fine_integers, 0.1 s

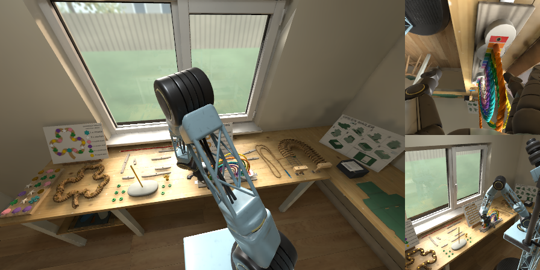R 499 30 101, -2 -58 -82, 100 -4 0, 141, tips 0 -83 176, 30 125 157, 0 82 178, -30 125 157. Base. Camera 24 188 905, 75 -14 -65, -19 -98 0
49929,2993,10142,19115,18322,-6042,14138,0,-8270,17595,3034,12492,15683,0,8198,17779,-3034,12457,15694,0,0,0

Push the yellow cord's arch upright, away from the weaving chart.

48694,3445,10130,19122,18319,-6055,12944,0,-8312,17593,3034,12487,15691,0,7988,17838,-3034,12440,15683,3,-1,1
